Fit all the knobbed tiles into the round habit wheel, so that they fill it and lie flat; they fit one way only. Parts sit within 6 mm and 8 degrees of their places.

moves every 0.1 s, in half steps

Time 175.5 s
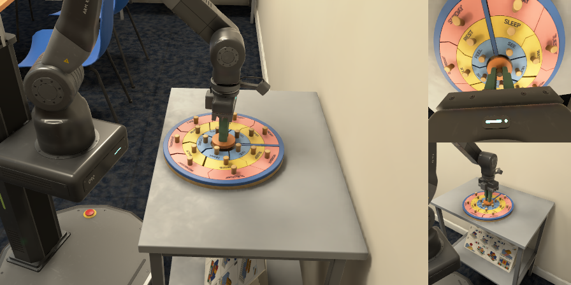C536 R510660477500600500486500401013e452531493

hold
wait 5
R498502501
R498506501
R498510501
R497512499
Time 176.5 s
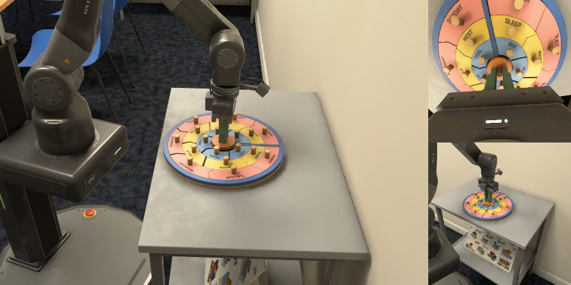C536 R510662478500600500486500401013e453532493

R497512499
R500510500
R500506500
hold
hold
R497500499500500500512
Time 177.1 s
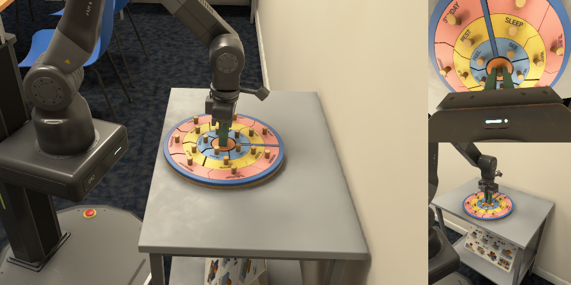C536 R510664477500600500486500401013e455533493

hold
hold
hold
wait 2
R498492501
R498478501
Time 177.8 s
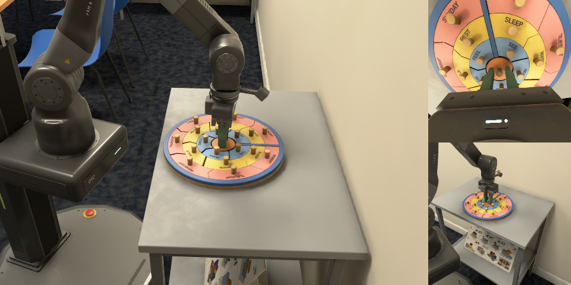C536 R510664477500600500486500401025e455532493

R499462503
R496452506
R492446520500500500514
R485444538
R482444549500500500531
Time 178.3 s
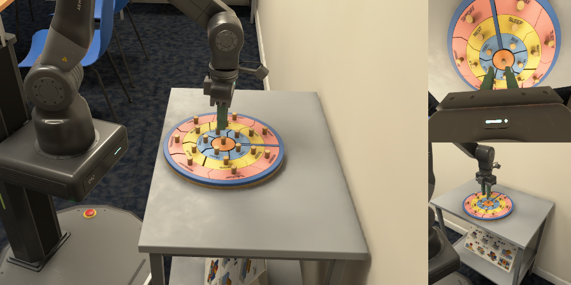C536 R509653481500600500486500401025e444528494

R481446552
R483450546
R486458536
R492472520
R497488508
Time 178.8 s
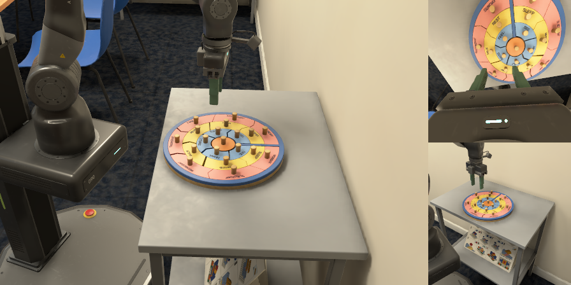C536 R505639492500600500486500401056e432524496

hold
hold
hold
hold
hold
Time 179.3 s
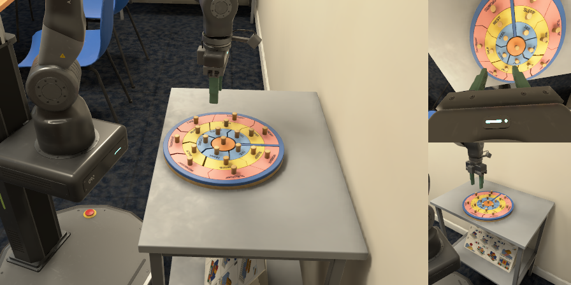C536 R505639493500600500486500401056e432524496

hold
hold
hold
hold
hold
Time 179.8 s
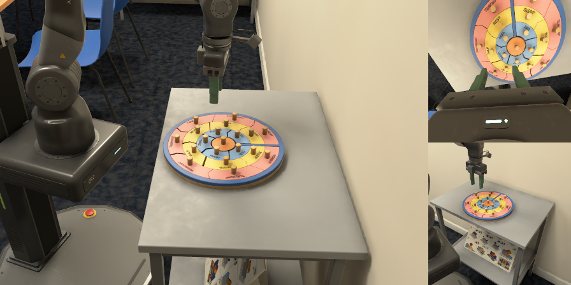C536 R505639493500600500486500401056e432524496

done
